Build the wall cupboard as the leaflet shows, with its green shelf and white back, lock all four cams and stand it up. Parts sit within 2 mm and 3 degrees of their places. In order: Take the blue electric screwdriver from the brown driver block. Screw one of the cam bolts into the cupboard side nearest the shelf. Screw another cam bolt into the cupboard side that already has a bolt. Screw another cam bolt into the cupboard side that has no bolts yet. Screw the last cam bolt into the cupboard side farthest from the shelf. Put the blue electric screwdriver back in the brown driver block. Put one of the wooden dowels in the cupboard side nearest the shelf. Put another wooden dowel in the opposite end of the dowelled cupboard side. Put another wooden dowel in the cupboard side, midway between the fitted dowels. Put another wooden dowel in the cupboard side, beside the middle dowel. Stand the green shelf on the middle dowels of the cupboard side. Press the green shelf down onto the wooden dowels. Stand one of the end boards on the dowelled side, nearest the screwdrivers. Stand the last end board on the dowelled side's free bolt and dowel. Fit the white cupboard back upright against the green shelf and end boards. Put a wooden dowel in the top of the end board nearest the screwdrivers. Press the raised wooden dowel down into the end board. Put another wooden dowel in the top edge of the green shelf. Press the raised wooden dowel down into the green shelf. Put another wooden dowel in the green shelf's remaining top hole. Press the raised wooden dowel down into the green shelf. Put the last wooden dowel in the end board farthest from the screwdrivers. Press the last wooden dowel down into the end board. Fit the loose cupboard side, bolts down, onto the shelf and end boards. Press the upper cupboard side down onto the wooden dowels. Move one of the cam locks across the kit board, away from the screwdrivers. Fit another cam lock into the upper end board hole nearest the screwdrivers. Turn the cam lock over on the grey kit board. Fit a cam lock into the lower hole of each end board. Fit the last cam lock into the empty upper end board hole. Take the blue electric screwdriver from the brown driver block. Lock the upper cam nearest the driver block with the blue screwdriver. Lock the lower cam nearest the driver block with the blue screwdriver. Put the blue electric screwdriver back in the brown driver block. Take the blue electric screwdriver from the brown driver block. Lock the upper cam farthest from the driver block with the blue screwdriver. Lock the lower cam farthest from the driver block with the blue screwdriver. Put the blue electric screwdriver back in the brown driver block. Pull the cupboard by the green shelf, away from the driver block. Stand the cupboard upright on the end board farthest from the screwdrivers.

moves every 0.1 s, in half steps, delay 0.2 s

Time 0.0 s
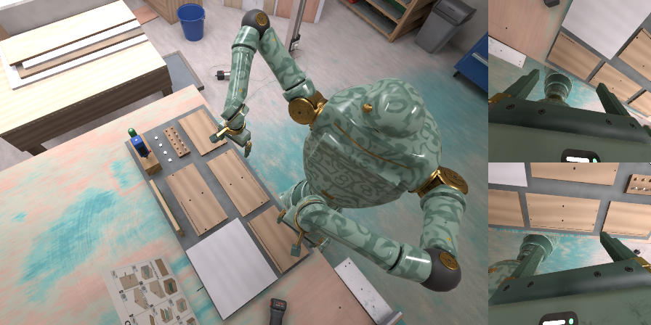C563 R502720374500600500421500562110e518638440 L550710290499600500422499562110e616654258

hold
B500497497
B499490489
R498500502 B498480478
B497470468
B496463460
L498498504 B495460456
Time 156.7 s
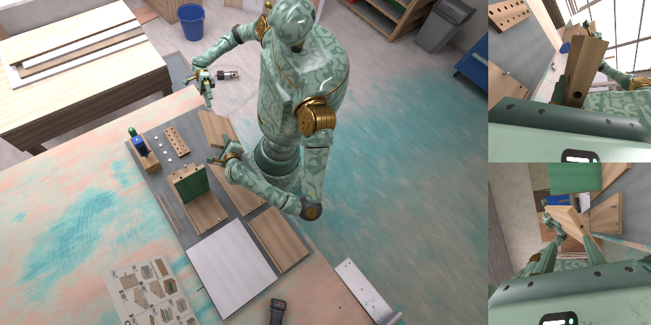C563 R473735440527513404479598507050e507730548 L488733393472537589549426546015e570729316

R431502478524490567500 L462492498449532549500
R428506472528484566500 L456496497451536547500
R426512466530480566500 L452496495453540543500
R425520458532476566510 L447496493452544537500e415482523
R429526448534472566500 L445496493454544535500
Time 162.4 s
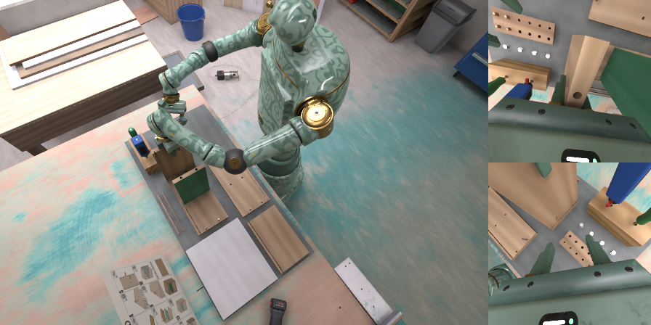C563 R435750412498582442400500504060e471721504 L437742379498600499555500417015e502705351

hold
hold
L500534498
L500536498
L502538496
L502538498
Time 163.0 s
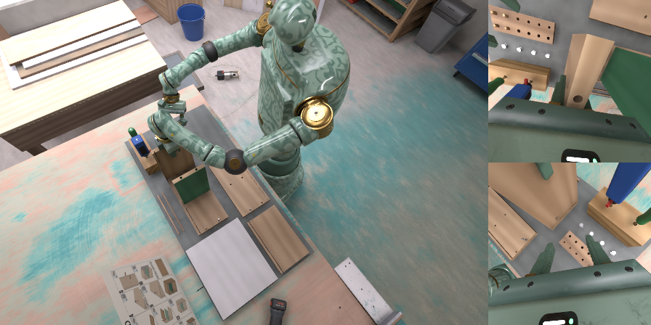C563 R434750412498582442400500504060e471721504 L437744379498600499555500416015e502706351

hold
hold
hold
hold
hold
L502540496
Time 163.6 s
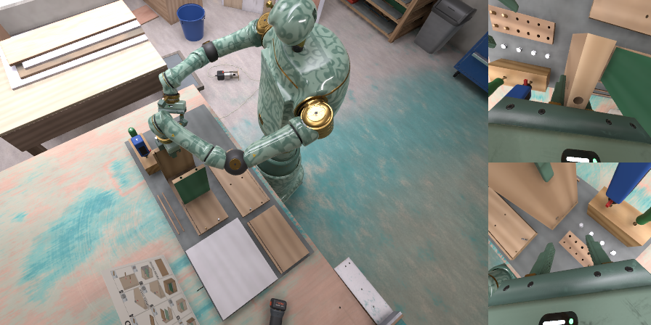C563 R435750412498582442400500504060e471721504 L437744379498600499555500416015e502706351

L502544496
L502544496
L502544496
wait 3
R510496501 L502534496
R526490506 L502522498
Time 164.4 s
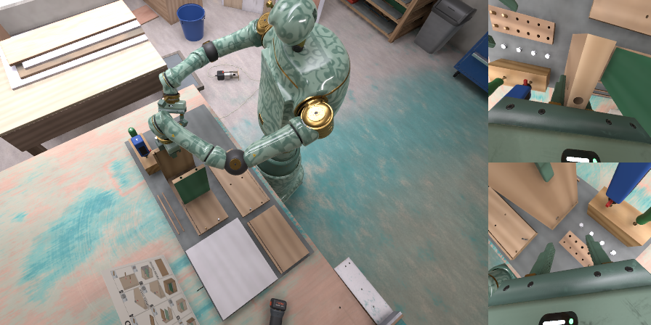C563 R435750412498582442400500504060e471721504 L437745379498600499555501416016e502706351

R549480515 L502510500
R567470520 L502500502502500496524
R580466523 L502498502
R582468523 L502496502500500498500
R565476518
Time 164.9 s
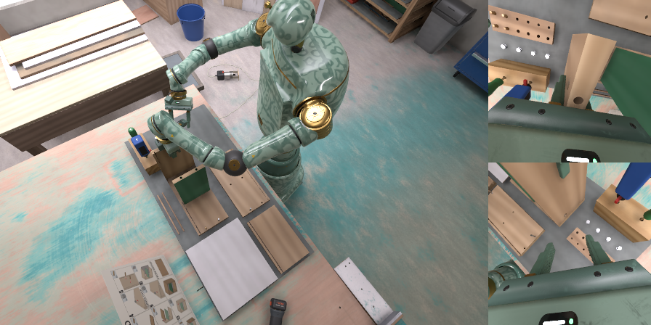C563 R444746415498582442400500504060e472721511 L437745379499600500555500416021e502706350

R545482511e505500516 L502498500
R522492505 L502486500
R508498504 L500466500
L500442500
L502422500
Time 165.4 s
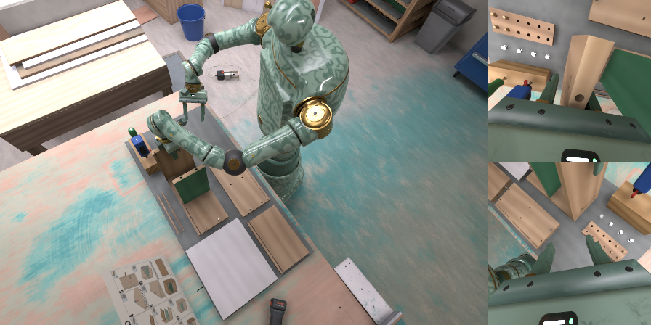C563 R458740419498582442400500504060e474720517 L437743379499600499555500416040e502705350

L502414500
L502414500
L502426500
L500444500
L500468500
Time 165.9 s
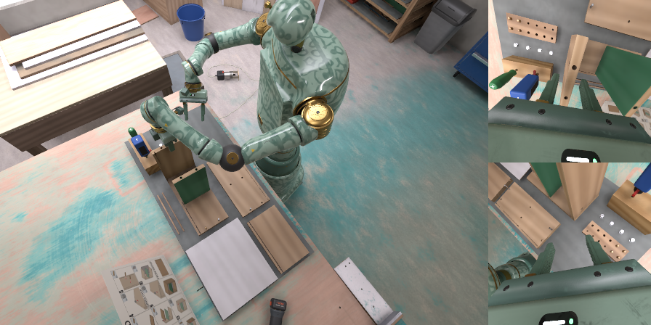C563 R458740419498582442400500504060e474719518 L438724379499600499555500416040e499691348

hold
hold
hold
L502500500
hold
